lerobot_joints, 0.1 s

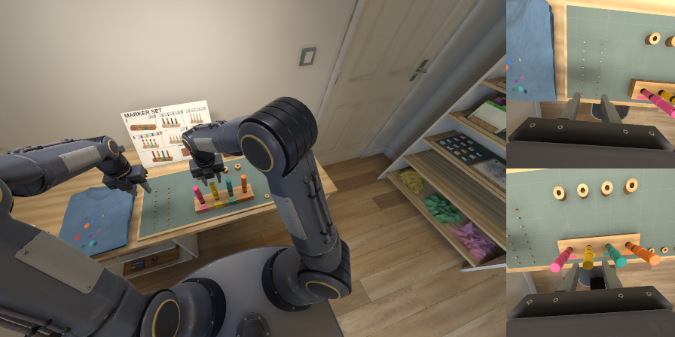R joints -50 46 -24 89 0 58 31, 444 33 198, 0 0 -100, 1 -100 0, 42. L joints -5 26 -16 96 -16 57 0, 470 296 200, 0 0 -100, 1 -100 0, 39. Torso joints 551. Base. Camera 45 -19 758, 59 -17 -79, -28 -96 0
{"right_j1.pos": -50.1, "right_j2.pos": 45.9, "right_j3.pos": -23.9, "right_j4.pos": 89.4, "right_j5.pos": -0.2, "right_j6.pos": 57.8, "right_j7.pos": 30.9, "right_grip.pos": 38, "left_j1.pos": -5.2, "left_j2.pos": 25.7, "left_j3.pos": -15.5, "left_j4.pos": 95.7, "left_j5.pos": -15.7, "left_j6.pos": 57.4, "left_j7.pos": -0.1, "left_grip.pos": 35, "t1.pos": 551.5, "forward.pos": 0.0, "left.pos": 0.0, "turn_left.pos": 0.0}

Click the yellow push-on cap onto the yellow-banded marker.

{"right_j1.pos": -48.3, "right_j2.pos": 41.4, "right_j3.pos": -25.0, "right_j4.pos": 91.3, "right_j5.pos": -1.7, "right_j6.pos": 59.6, "right_j7.pos": 28.0, "right_grip.pos": 37, "left_j1.pos": -5.2, "left_j2.pos": 25.7, "left_j3.pos": -15.5, "left_j4.pos": 95.7, "left_j5.pos": -15.7, "left_j6.pos": 57.4, "left_j7.pos": -0.1, "left_grip.pos": 35, "t1.pos": 551.4, "forward.pos": -0.1, "left.pos": 0.0, "turn_left.pos": 0.0}
